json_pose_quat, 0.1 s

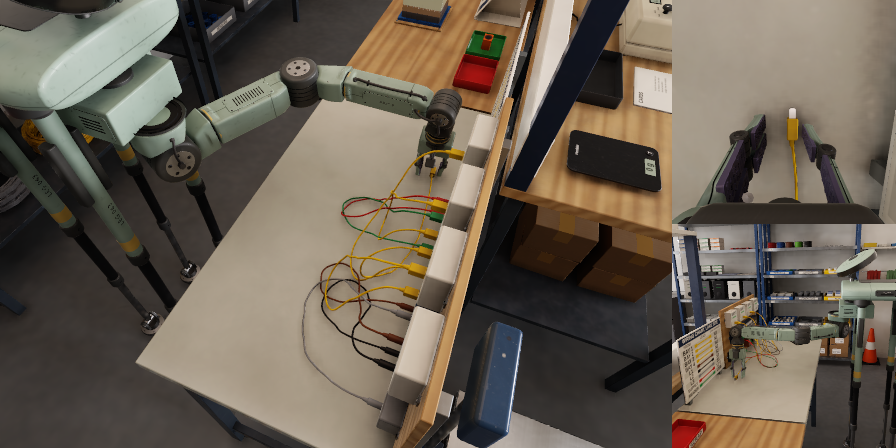R 779 371 827, -1 21 -98, 100 6 0, 46. Base. Camera 856 -513 1664, -23 56 -79, 92 38 0
{"arm": {"position": [0.779, 0.371, 0.827], "rotation": [0.077, -0.682, -0.724, -0.073], "gripper": 0.046}, "base": [0.000, 0.000, 0.000]}

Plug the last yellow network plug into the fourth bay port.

{"arm": {"position": [0.774, 0.371, 0.826]}}
